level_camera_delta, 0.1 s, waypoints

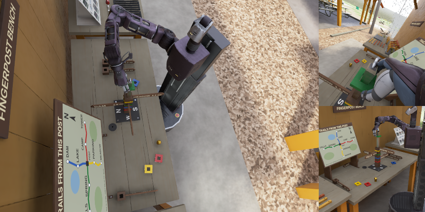R 1 887 461, 30 95 5, 17 0 -99, 49, tips 12 9 104, 20 70 105, 5 70 105, -9 35 47, -18 35 43. Base. Camera 1303, 19 91 36, 98 -20 0

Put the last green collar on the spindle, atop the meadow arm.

R500590500499498502485t502523496i499487499m499488498r501499501l500500500 B500500500
